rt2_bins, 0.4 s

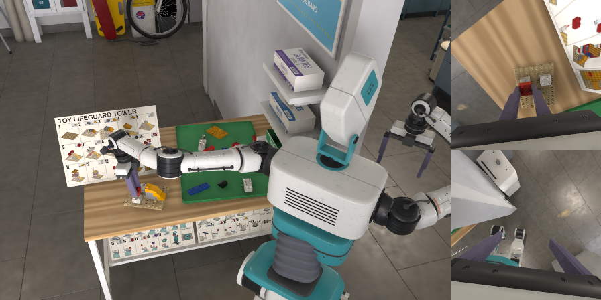R 330 -174 303, 0 0 -100, 0 -100 0, 128. L -119 700 69, 5 -11 -99, 91 42 0, 30. Base. Camera -912 -221 1246, 65 41 -64, 54 -84 2

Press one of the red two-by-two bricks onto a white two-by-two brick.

0 128 128 128 128 128 128 0 127 128 118 129 128 128 255 128 128 128
